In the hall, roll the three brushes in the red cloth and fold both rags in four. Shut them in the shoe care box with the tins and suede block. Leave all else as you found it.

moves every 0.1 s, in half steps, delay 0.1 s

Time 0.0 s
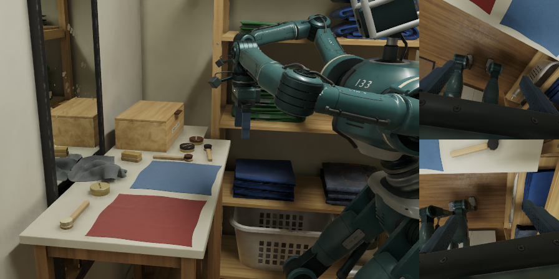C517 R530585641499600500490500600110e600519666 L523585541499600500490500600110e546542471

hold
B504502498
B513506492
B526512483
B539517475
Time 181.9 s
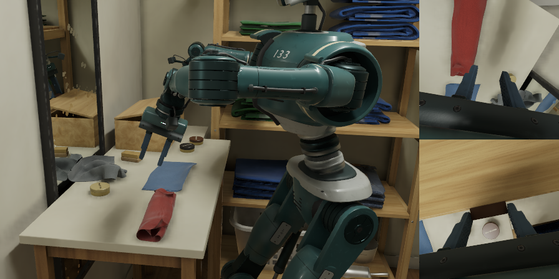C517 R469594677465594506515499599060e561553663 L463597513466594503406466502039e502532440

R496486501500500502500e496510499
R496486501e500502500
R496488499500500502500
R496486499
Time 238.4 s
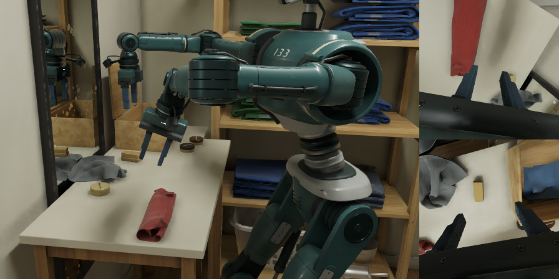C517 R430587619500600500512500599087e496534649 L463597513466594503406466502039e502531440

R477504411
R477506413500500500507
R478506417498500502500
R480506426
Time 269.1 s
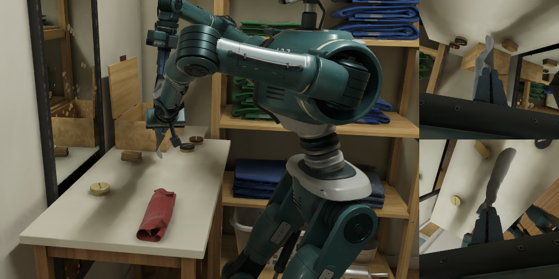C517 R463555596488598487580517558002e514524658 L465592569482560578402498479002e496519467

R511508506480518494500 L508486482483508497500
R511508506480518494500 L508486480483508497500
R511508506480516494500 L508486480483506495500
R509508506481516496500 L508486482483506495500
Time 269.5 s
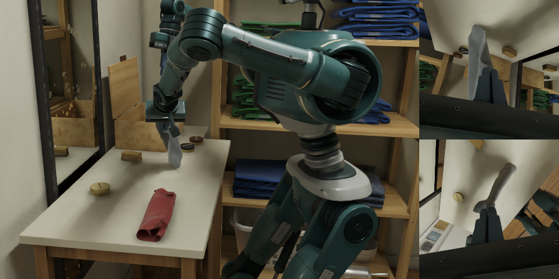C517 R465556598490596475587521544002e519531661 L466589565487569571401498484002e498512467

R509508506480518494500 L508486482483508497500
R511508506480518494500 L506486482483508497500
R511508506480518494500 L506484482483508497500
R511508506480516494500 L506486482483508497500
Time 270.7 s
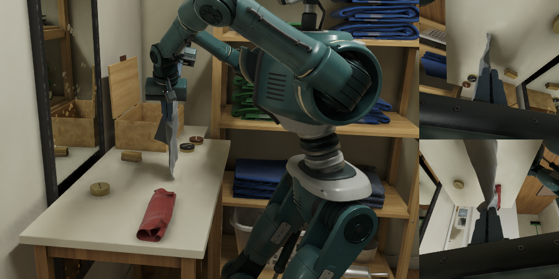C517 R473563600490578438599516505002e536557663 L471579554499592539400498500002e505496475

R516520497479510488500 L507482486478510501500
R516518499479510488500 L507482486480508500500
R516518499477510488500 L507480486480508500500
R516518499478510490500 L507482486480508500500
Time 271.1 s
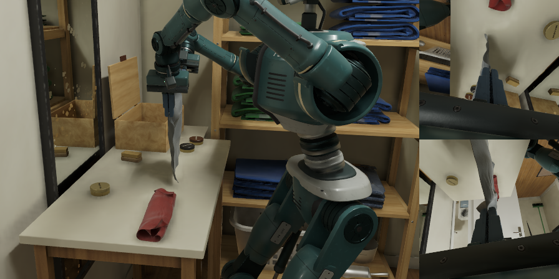C517 R476567599492568427600507495002e543564662 L472575551500597524400499506002e508492479

R516516497481510490500 L505484487480508500500
R514514497484508491500 L504486489484506499500
R510510498489506494500 L502490491488504501500
R504506501493504495500 L503494495
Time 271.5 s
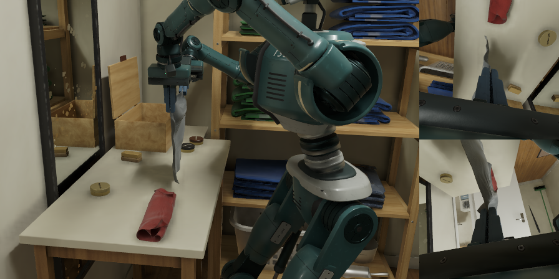C517 R479570599491559419599501489002e549569659 L473572549501599512401500511002e510490483

L502498498496502501500
hold
hold
hold
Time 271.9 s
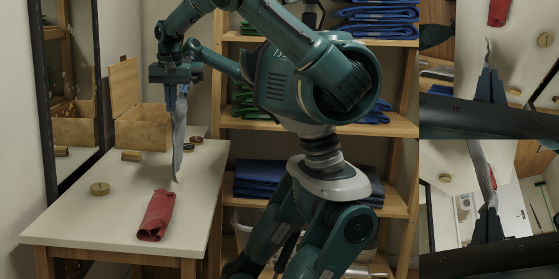C517 R479570599491558419599499488002e550569659 L473572548501599510401499511002e510490484

hold
hold
hold
hold
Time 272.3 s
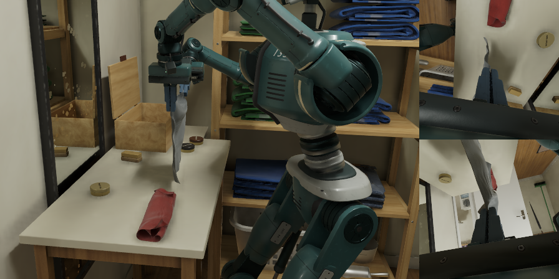C517 R479570599491558419599499488002e550569659 L473572548501599510401499511002e510490484

hold
hold
hold
hold
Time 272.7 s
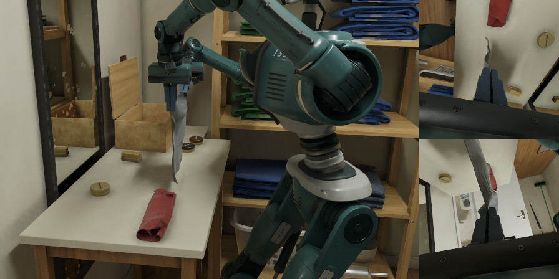C517 R479570599491558419599499488002e550569659 L473572548501599510401499511002e510490484

hold
hold
hold
hold
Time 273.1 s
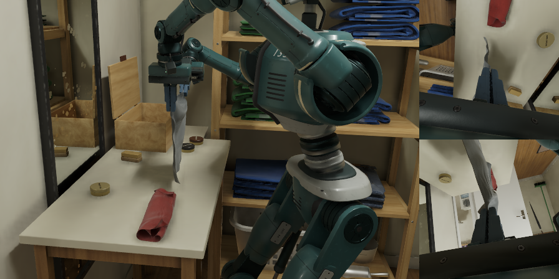C517 R479570599491558419599499488002e550569659 L473572548501599510401499511002e510490484

hold
hold
hold
hold
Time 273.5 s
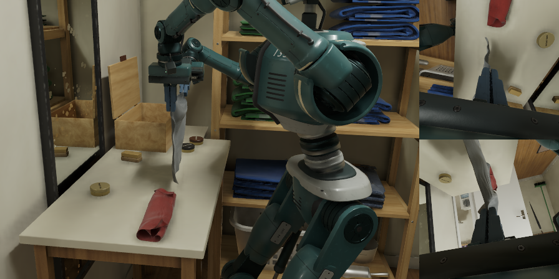C517 R479570599491558419599499488002e550569659 L473572548501599510401499511002e510490484

hold
hold
hold
hold
hold
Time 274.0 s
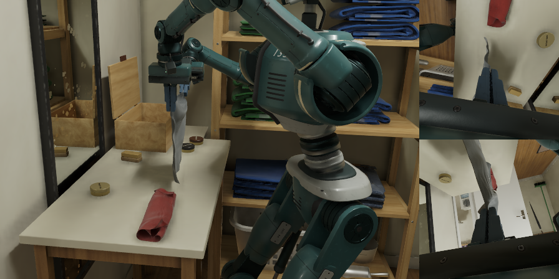C517 R479570599491558419599499488002e550569659 L473572548501599510401499511002e510490484

R508502500e505512495 L506500499502500500500
R516506501 L516502499504500499500
R527510500502500502500 L528504496506500499500
R535512503 L536506494506500499500
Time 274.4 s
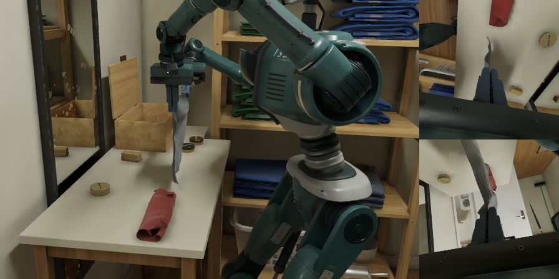C517 R482571599491558419599500488002e553572658 L476572548501599512401500511002e511489482

R544514503504500499500 L542506495508500498500
R544514503504498499500e539520482 L544508497508500498500e512482481
R541516501504498499500e542510485 L542510495508500498500e513484483
R537520502504498499500e547494492 L536514494508500498500
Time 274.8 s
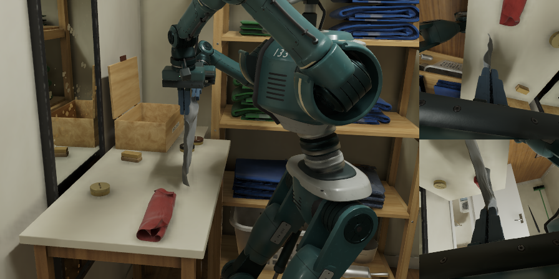C517 R491574599491560421599500489002e561575654 L485574547502598518401500511002e514485478

R529528502506500499500e542490493 L528524496
R516534501506500499500e534486497 L516532499504500499500
R502540500506500499500e521478504 L502538502
R490542502506500499500 L490542500
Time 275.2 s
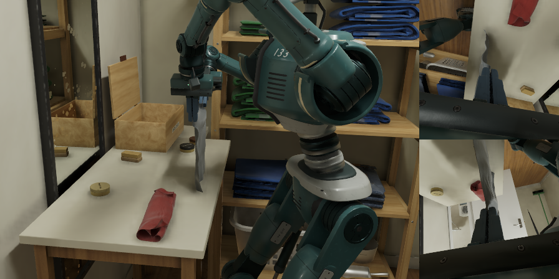C517 R495581599491563423599500489002e568572654 L489580547502598521401500511002e513486477

R480540502 L480540502
R474538503504500499500 L474538503
R472536504506500499500 L470536504
R470536504e475496509 L470536502
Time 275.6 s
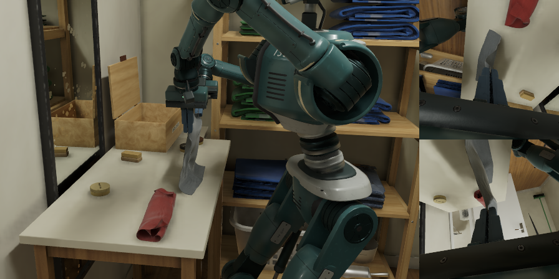C517 R490589600492566425599500489002e566570656 L484589547503598521401500511002e508492480

R470534504504500501500e475500507 L470534502
R468534505504500501500e471498508 L470534504
R464530504506502499500e468492511 L466532505e473544498
R464528504506502499500 L464528504e469552488
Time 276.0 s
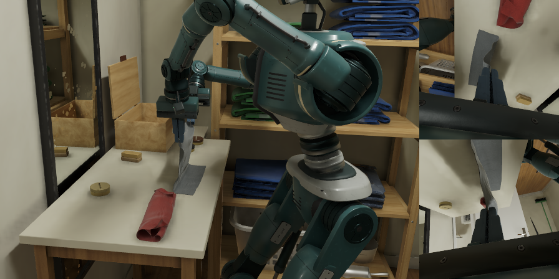C517 R483597601492568427599500489002e559569658 L478596548503598521401500511002e503500481

R462526504 L462526504e473552489
R462526506504500501500 L462526504e479546498
R462526506504500499500e459470517 L462526506e480548500
R460526504506500499500e455454520 L460526504e482550500
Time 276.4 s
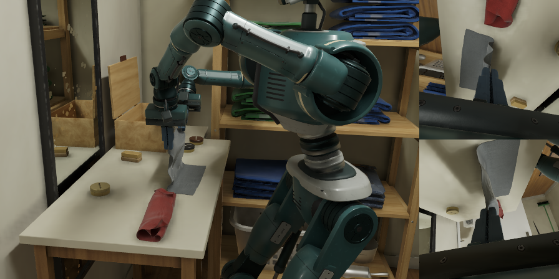C517 R475602602492570429599500489002e551565661 L470602549503598521401500511002e498510480

R462526502e453450518 L460526504e484548503
R462524504504500501500e452452514 L462524504e486548503
R460522504504502501500e451452510 L462522506e487550505
R458520505e446448507 L460520506500500502500
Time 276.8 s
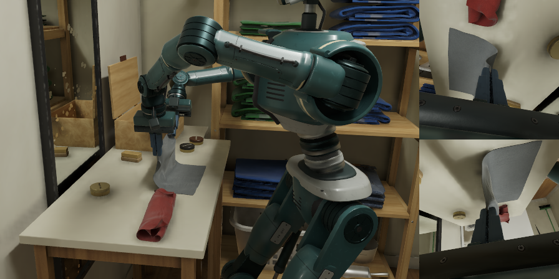C517 R467607603492573432599500489002e541555664 L461607550503598521401500511002e495521481

R458518505502502502500e446450503 L456520505
R458518503502500502500e445454499 L456518505501500504500e493542514
R458518503502500502500e441458494 L458518505e494548511
R456518503502502502500e443460490 L458518505501500504500
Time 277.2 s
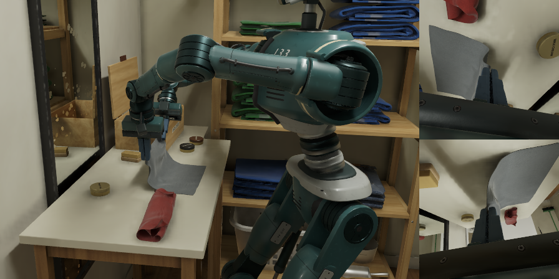C517 R458611604491574433599501489002e528545664 L452611551501598521401499511002e494530484

R458518503 L458518505
R462514502502502502500 L460516506
R472512502 L470512504500500502500
R480508502e476492493 L480508502
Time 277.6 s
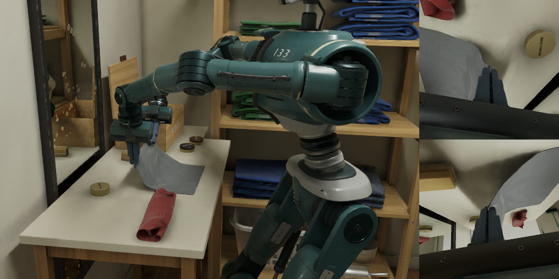C517 R450615604490575435599502487002e518538661 L444614552500598521401498511002e494537489

R490504500e487498497
Re496502499
hold
L500500500
hold
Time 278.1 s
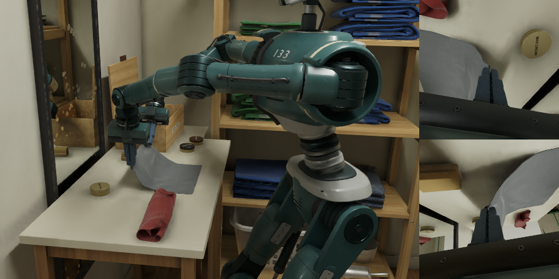C517 R449615604490575435599502487002e516538661 L443615552499598521401497510002e494538490

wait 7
R502502498
hold
hold
R502498500 L502498500
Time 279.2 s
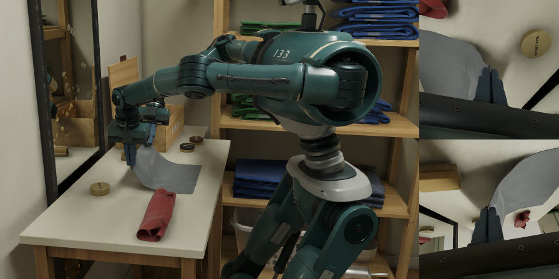C517 R449616604490575435599502487002e516538661 L443615552499598521401497510002e494538490

R508496500498500500500 L508494498500500502500
R518490500498502502500 L516490499499500504500
R527486500498504502500e546518515 L524486497499498506500
R533482499499504504500e548506514 L530484496500498508500e501476484
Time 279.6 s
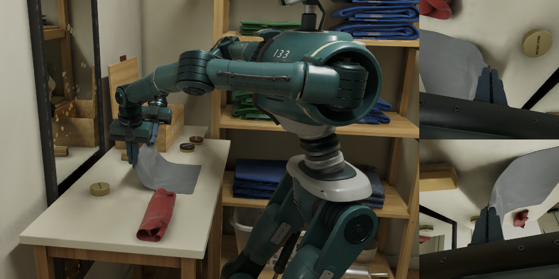C517 R452614604488574434599503486002e522541663 L446613552497598521401494510002e494533487

R535484499499504504500e548498512 L532484495502498510500e504456471
R539486500499506506500 L534486495502498512500
R541482500500508508500 L535486493501498512500
R538482498498508509500 L538486496501498512500e505466476
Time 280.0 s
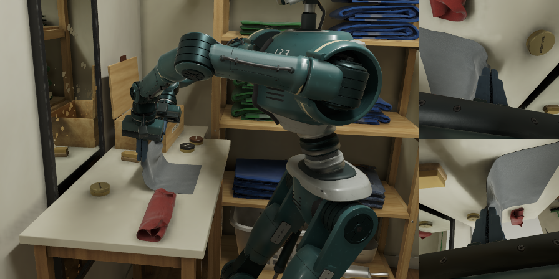C517 R460610604482574435598508482002e533541665 L453610551488597522401486508002e494523481

R536490496497506507500 L536490494501498512500e506472478
R534496497499508506500 L534496495503496514500e506472482
R534500497500508508500 L536502494501496514500e506476489
R536506494500508508500 L536506496501498514500e505482493
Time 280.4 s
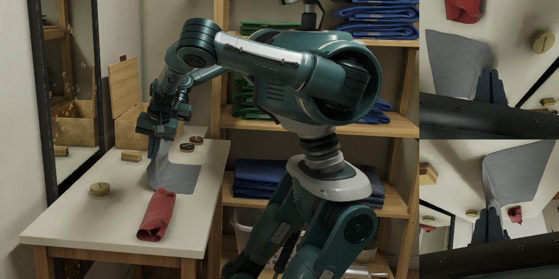C517 R467609603474572435596513477002e544541666 L461609550478595523403476506002e496518478

R536510496500508510500 L534510497501498516500e503490493
R536512496502508510500 L534512495501496516500e500500492
R534512497502508510500 L536512494501496516500e498510488
R532516495502510508500 L532516495501496516500e496514491
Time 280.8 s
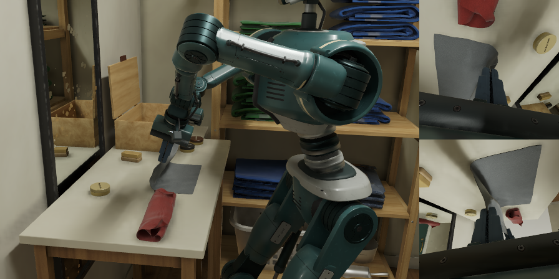C517 R475611602466571438594520471002e554540665 L468611549467591523406465504002e496518476

R530520496500510508500 L530520496502496518500
R528522498502508510500 L528522496502496518500
R528524498502508512500 L528524498502496518500e493532504
R528524496502510510500 L526526497502496518500e489552496
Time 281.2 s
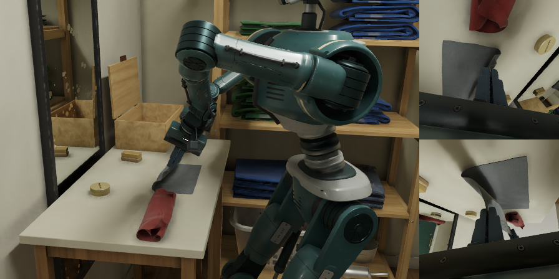C517 R481616602457569441590527466002e560539664 L474615548455586523411453501002e495522477

R526526497504510509500 L524526497502496518500e491556496
R524528497504508509500 L522526497502496518500
R524530499504508507500e477482505 L522528497501496516500e498552509
R522528497504506507500e438458507 L522528499501496514500e495562503
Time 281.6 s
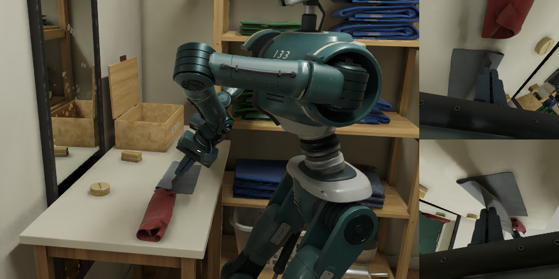C517 R486621601449567446585534460002e560536664 L479621548444579523418443497002e493533477

R521530493506506507500e414460510 L522532497501498514500e497562505
R519532494506506509500e422480506 L520532498503498514500
R520532498506508509500e437500501 L520530498503498514500e504548511
R516524499506506507500e453506500 L516522499502498512500e507552505
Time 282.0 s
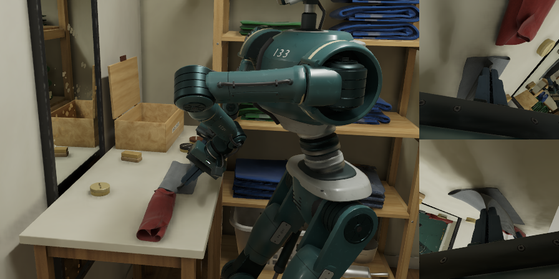C517 R490628600442566452581541458002e544532666 L484627548436573523424435495002e493545479

R512518499505504503500e467508499 L512518498500498508500e506546499
R506510501502504502500e482506500 L506510499499498506500e503530497
R502504502500502502500 L502504500e502512500
hold
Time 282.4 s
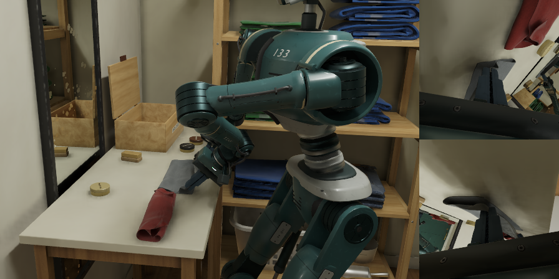C517 R492630601440566455580543457002e539533666 L486630547432570523427432494002e494552478

R500500500
hold
hold
R504500499498500500500 L502500500
R506500501496500501500 L506502499
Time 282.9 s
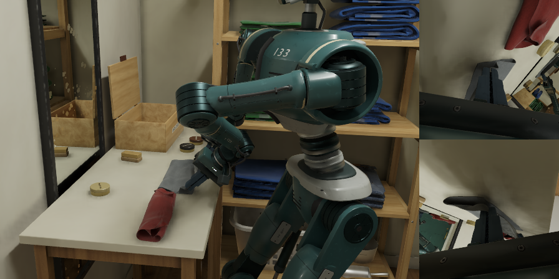C517 R492630601440566454580543457002e539533666 L486630547432570523427432494002e494552478

R509502502492500502500 L510504498
R511502502492502500500e492496500 L512504498
R510502500492502500500e490498500 L510502498
R508500498494500499500e487498499 L508502498
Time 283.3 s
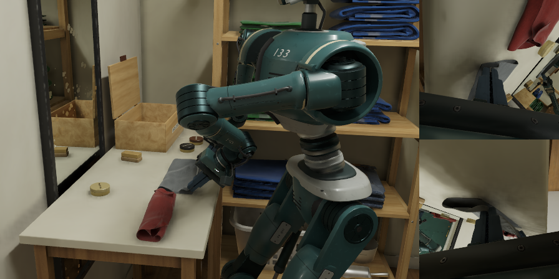C517 R494631601440563451579541455002e538533665 L488631547432570523427432494002e494553479

Re494498499
hold
R500500500
hold
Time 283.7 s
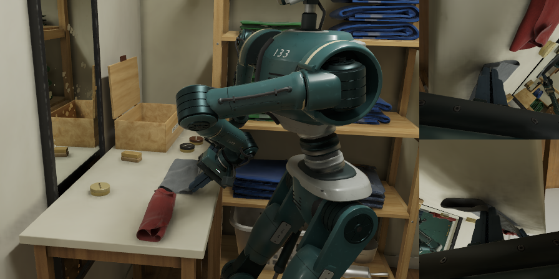C517 R495630601440563450580540454002e537532665 L488631547432570523427432494002e494553479

R500500500500500500514 L500500500500500500514
hold
hold
hold
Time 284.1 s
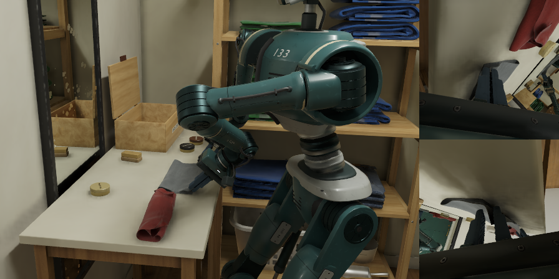C517 R495630601440563450580540455016e537532665 L488631547433570523427432494002e494553479

hold
hold
hold
hold
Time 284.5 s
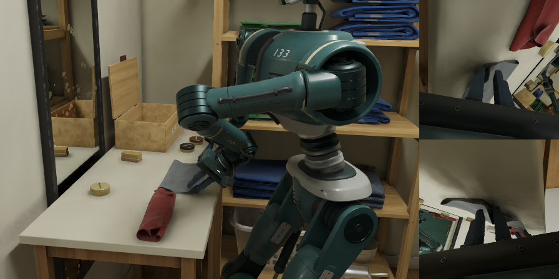C517 R495630601440563450580540454016e537532665 L488631547432570523427432494016e494553479

hold
L500500500
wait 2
R507500503 L506498499
R513498505500498498500 L512496498
R520496506499496496500 L522494495
R522494508501494494503 L525492493500500498503
R517486511503492493500 L520488490499500496500
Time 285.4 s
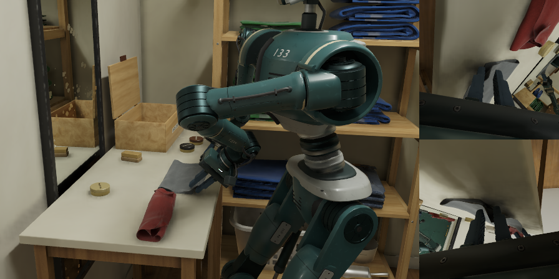C517 R498630602442563449581538456017e540530665 L492630546433570523427432494017e494553479

R509478512505490495500 L512480489499502494500
R503474516507490494500 L506476489496502493500
R501474516509490494500 L504474489496502493500
R499474516509490494500 L503474487496500491500
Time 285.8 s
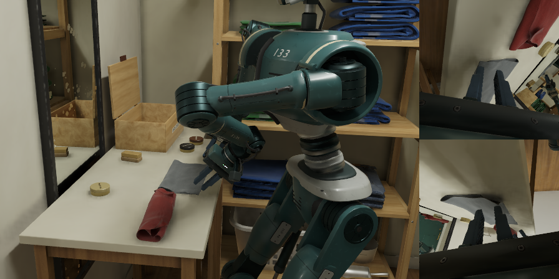C517 R500625604449568448586536463019e545521664 L494625544436574522424435496019e493549475

R497472517509490494504 L501472487496500491504
R497472517509490494500 L503474487498502492500
R499474515507490494500 L501476487498502492500e498466482
R499478513505492495500 L502480491498502492500e500470490
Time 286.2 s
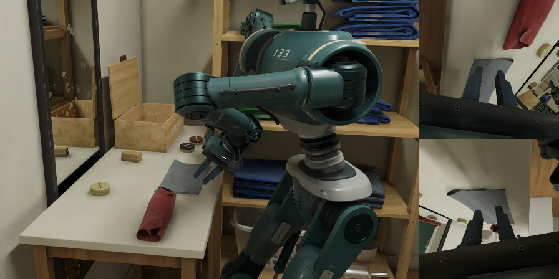C517 R499619608456574448590534473023e543511661 L495620541441578521420440498023e493543471

R500484508503496497500 L501484494e500480490
R499492504502498500500 L502492498498500498500e499494494
hold
hold
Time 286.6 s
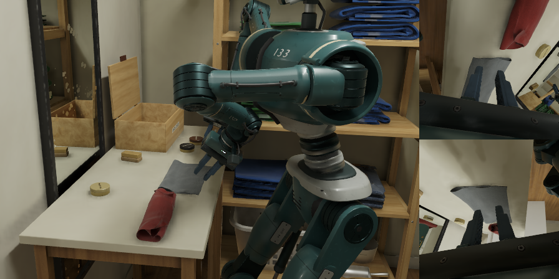C517 R499617609459576449591533476023e541507659 L495617540443580520418442499023e493541470

hold
hold
R500502498502498500500
R499506496504496499500
R497512495508492500500
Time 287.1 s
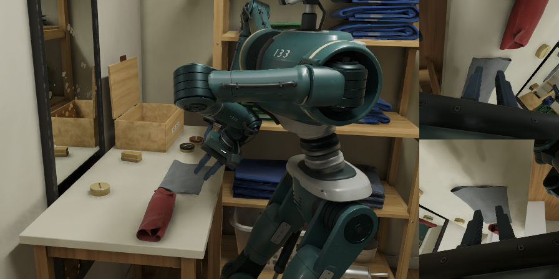C517 R499617609460576449592533478023e541507659 L495617540443580520419442499023e493541470

R496518491513486501500
R495524487517480503500
R495526485521474502500
R494526481523468501500e499546515
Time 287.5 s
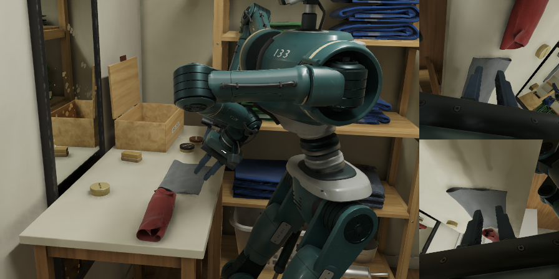C517 R498621606465581453593536491023e543514662 L495617540443580520419442499023e493541470

R495526478525460501500e495550515
R497522474524454499500e491554514
R499516474526448499500e484554512
R501510475526444497500e480550510
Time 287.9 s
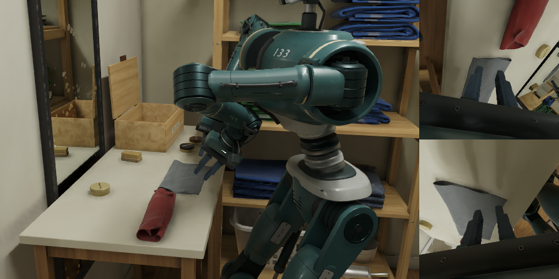C517 R497626601478589459590534526023e541525665 L495617540443580520419442499023e493541470

R502502479526440497500e470548504
R503496485526436497500e470548502
R504488489526436497500e465542499
R503482495525436495500e458534497
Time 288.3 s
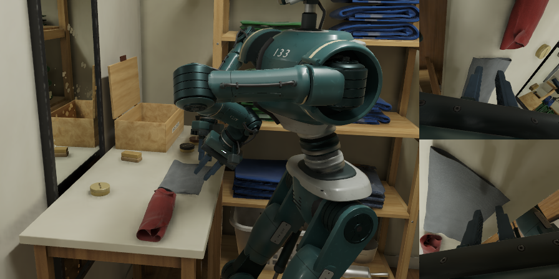C517 R498626597496596471570524568023e534535665 L495617540443580520418442499023e493541470

R502480502523440493500e458524495
R502476508521444493500e462520494
R500476510519452494500e468514494
R498478511515460495500e474510493
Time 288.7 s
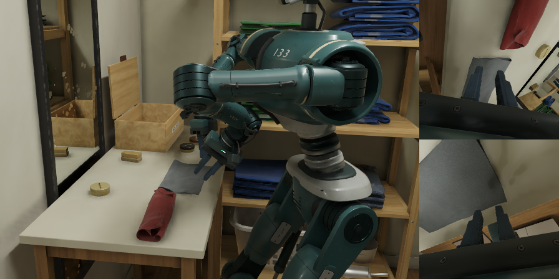C517 R499622598510599488535508593023e527539664 L495617540443580520418442499023e493541470

R498482509511468496500e478508494
R497486507510478498500
R499492504506488499500
hold
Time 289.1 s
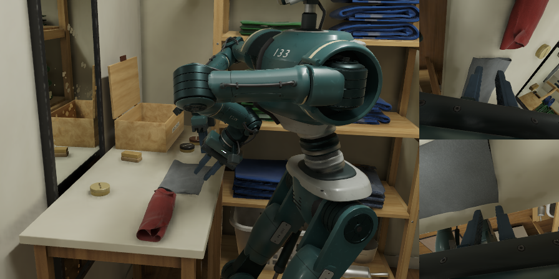C517 R498618599513599498515500599023e523540663 L495617540443580520419442499023e493541470

hold
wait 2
R502500500
R502500498
hold
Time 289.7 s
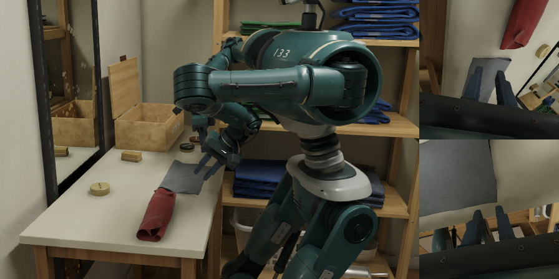C517 R499618599514599499514499599023e523541663 L495617540443580520419442499023e493541470

hold
hold
R500502500 L500500500498504498500
L500502502495510497500
R500504500 L499504504491518494500
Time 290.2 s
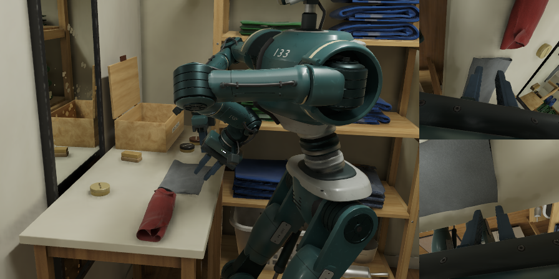C517 R499618599514599499514499599023e523541663 L495617540445581521418443503023e493540470

R502504500 L499506506486526493500
R502504500 L498506509484530491500
R500504498500500500503 L500506508482532492503
R500506498 L500506508484532491500
